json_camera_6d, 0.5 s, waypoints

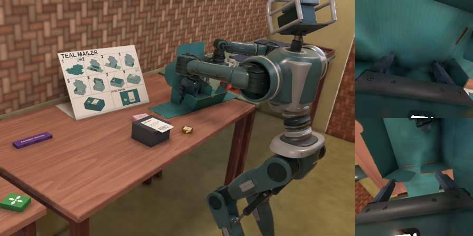R 209 -190 2016, -8 93 35, -74 -29 61, 105. L 51 -102 1966, -22 83 51, -70 22 -68, 99. Base. Camera 723, 10 -91 -41
{"right": {"position": [0.209, -0.190, 2.016], "rotation": [-0.671, 0.211, -0.711, -0.737, -0.293, 0.609], "gripper": 0.105}, "left": {"position": [0.051, -0.102, 1.966], "rotation": [0.679, 0.507, -0.531, -0.699, 0.225, -0.679], "gripper": 0.099}, "base": [0.000, 0.000, 0.000]}

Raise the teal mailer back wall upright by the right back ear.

{"right": {"position": [0.199, -0.173, 2.034], "rotation": [-0.675, 0.214, -0.706, -0.731, -0.323, 0.601], "gripper": 0.083}, "left": {"position": [0.051, -0.103, 1.962], "rotation": [0.681, 0.501, -0.534, -0.697, 0.218, -0.683], "gripper": 0.100}, "base": [0.000, 0.000, 0.001]}
